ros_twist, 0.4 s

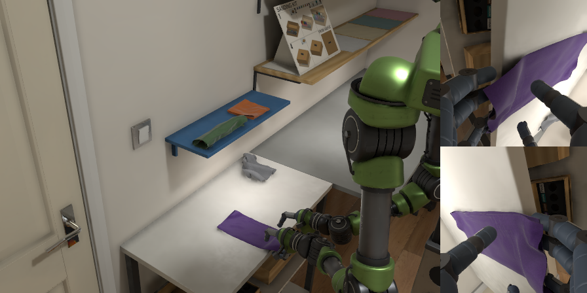R 419 -39 21, 67 7 -74, -74 14 -66, 36, tips 0 -27 145, 12 26 147, -12 27 146. L 410 56 24, 65 -21 -73, 75 8 65, 37, tips 0 27 145, 12 -26 146, -12 -27 146. Camera -189 1071 1093, 55 -67 -50, -76 -64 1

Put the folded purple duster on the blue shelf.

right_twist: {linear: {x: -0.010, y: 0.003, z: -0.004}, angular: {x: 0.00, y: 0.00, z: 0.00}}
right_gripper: {position: 0.024}
right_thumb: {thumb_x: 0.000, thumb_y: 0.015, thumb_z: 0.001}
right_index: {index_x: 0.000, index_y: -0.015, index_z: 0.001}
right_middle: {middle_x: 0.000, middle_y: -0.012, middle_z: 0.001}
left_twist: {linear: {x: -0.013, y: -0.004, z: -0.004}, angular: {x: 0.00, y: 0.00, z: 0.00}}
left_gripper: {position: 0.025}
left_thumb: {thumb_x: 0.000, thumb_y: -0.015, thumb_z: 0.000}
left_index: {index_x: 0.000, index_y: 0.015, index_z: 0.001}
left_middle: {middle_x: 0.000, middle_y: 0.012, middle_z: 0.001}
